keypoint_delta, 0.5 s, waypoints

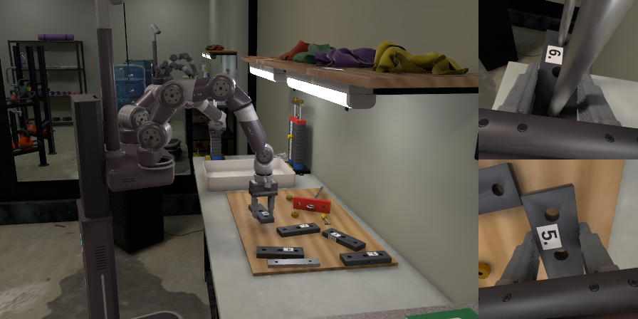R 87 587 1424, -1 100 0, -96 -1 -28, 50. L -134 477 2384, -13 50 86, 99 1 15, 50. Base. Camera 662, 0 26 97, 100 0 0

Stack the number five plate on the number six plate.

R501498501489499498509500504 L501499499491503497511503501 B500500500
